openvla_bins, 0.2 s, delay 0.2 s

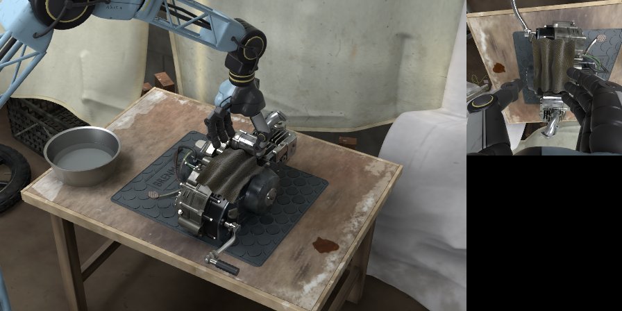R 18 -33 1706, -1 80 60, -81 -36 47, 80, tips 0 -53 176, 30 50 178, 0 50 178, -30 50 178. Camera 1810, 2 -80 -59

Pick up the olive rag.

129 133 132 133 124 133 103 128 133 128 128 123 128 128 123 128 128 123 128
